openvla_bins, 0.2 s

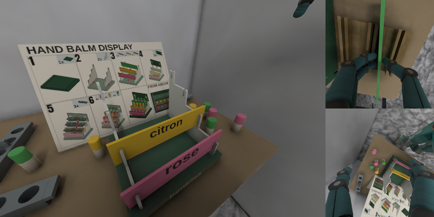R 267 -180 180, -1 83 55, -46 49 -74, 126, tips 0 -75 146, 12 74 147, -12 74 147. L -538 282 -3, -3 81 58, 61 48 -64, 11, tips 0 14 145, 12 -15 146, -12 -15 146. Base. Head -30 33. Camera 292, 0 -84 -55

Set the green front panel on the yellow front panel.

128 128 128 128 128 128 255 128 128 128 128 128 128 128 128 128 127 129 129 128 128 128 6 128 126 128 128 130 128 128 130 128 128 128 128 128 128
